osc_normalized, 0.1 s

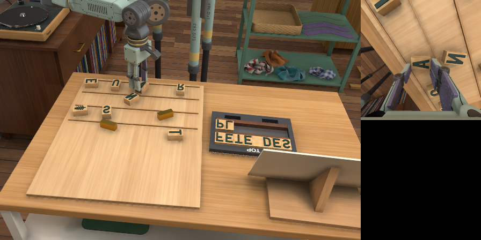R 511 60 44, 0 0 -100, 97 -22 0, 44. Base. Camera 1446 511 728, -73 -23 -64, -33 94 3

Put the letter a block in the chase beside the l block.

[0.000, 0.000, 0.050, 0.000, 0.000, 0.000, 0.36, 0.000, 0.000, 0.000]
